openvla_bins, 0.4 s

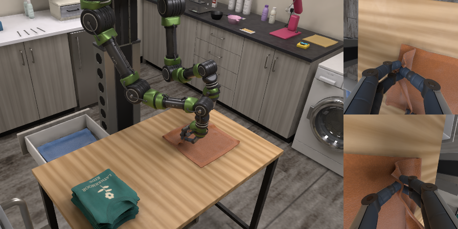R 67 114 1605, -51 40 76, -56 -83 5, 0, tips 0 -6 145, 12 5 147, -12 5 147. L 176 -34 1722, -23 67 70, 72 61 -35, 0, tips 0 6 145, 12 -7 147, -12 2 146. Base. Camera 1851, 5 -83 -56

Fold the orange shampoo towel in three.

110 98 127 108 147 109 0 128 128 128 128 128 128 128 128 128 122 114 131 118 131 122 0 128 128 128 128 128 128 128 128 128 128 128 128
